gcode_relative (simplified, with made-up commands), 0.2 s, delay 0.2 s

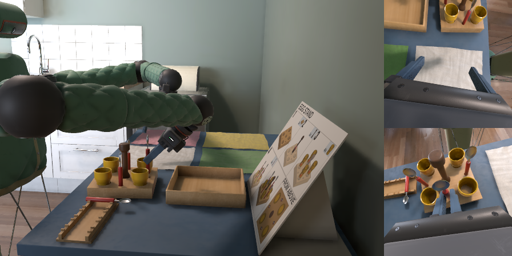R 632 -64 90, -69 -11 -71, -15 99 0, 11. L 592 182 119, -2 -57 -82, -100 4 0, 109. Base. Camera 976 -1058 419, -20 95 -22, 98 21 2

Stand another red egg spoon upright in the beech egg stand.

T1 G91 G1 X0.5 Y0.1 Z0.1 A0.0 B0.0 C0.0 S6.6
